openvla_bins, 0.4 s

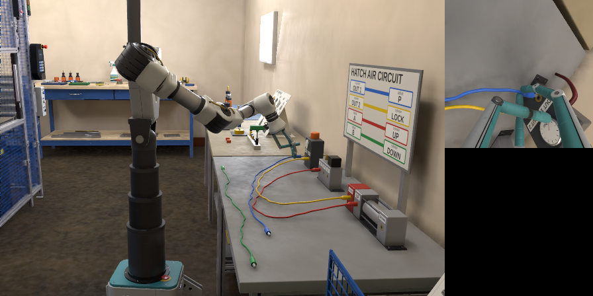R 331 39 2001, 48 85 23, 88 -48 -5, 36, tips 0 53 154, 8 6 200, -8 6 200. Base. Camera 545, 1 -97 -23

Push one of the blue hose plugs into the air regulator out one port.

133 127 126 128 128 128 73 128 128 128 128 128 128 128 128 128 128 128 128
